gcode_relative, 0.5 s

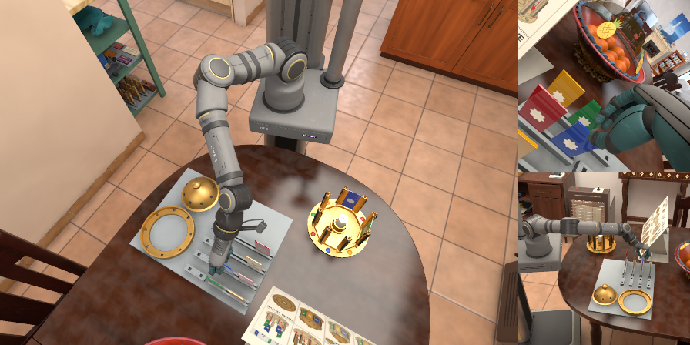R 644 -54 136, 7 -1 -100, 96 -27 7, 10, tips 13 29 104, 17 51 104, 4 54 105. Base. Camera 776 93 918, -48 -13 -87, -22 97 -2

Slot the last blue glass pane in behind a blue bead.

G91 G1 X-0.4 Y0.7 Z-22.1 A-0.5 B-0.1 C-0.5 S12.7
M100 (thumb) -0.5 -11.8 4.1
M100 (index) 0.0 7.3 3.3
M100 (middle) -0.2 0.2 1.5
